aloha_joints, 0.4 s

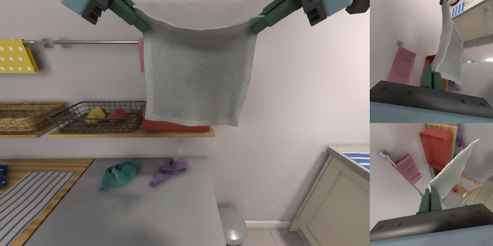R joints 140 42 -71 84 108 -73 -54, 509 -155 673, 60 61 -51, -64 -2 -77, 3. L joints 156 36 -96 85 -60 57 128, 506 87 676, 60 -62 -50, -64 0 -77, 3. Torso joints 485. Base. Head 0 26. Camera 148 -1 619, 90 0 -44, 0 -100 0
[2.727, 0.636, -1.679, 1.482, -1.043, 1.003, 2.238, 0.03, 2.443, 0.733, -1.245, 1.471, 1.881, -1.280, -0.943, 0.03, 0.485, 0.000, 0.000, 0.000, -0.001, 0.455]

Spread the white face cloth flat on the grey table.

[2.727, 0.634, -1.678, 1.480, -1.042, 1.004, 2.238, 0.02, 2.442, 0.734, -1.245, 1.470, 1.882, -1.281, -0.944, 0.00, 0.485, -0.001, -0.002, 0.001, 0.000, 0.456]
